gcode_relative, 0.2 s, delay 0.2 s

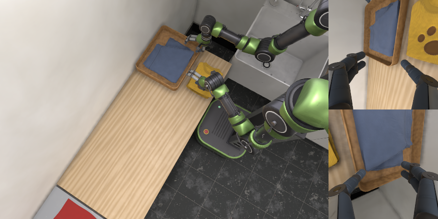R 557 -174 130, 50 11 -86, 87 -1 50, 80, tips 0 -49 146, 12 48 147, -12 48 147. L 441 45 191, 73 -21 -66, -67 0 -74, 80, tips 0 49 146, 12 -48 147, -12 -48 147. Base. Camera 347 544 1373, 12 -20 -97, -87 -50 0

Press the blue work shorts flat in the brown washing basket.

T1 G91 G1 X11.1 Y-2.6 Z-15.5 A-1.0 B3.3 C-0.4 S79.8
T2 G91 G1 X0.0 Y0.0 Z0.0 A0.0 B0.0 C0.0 S79.9
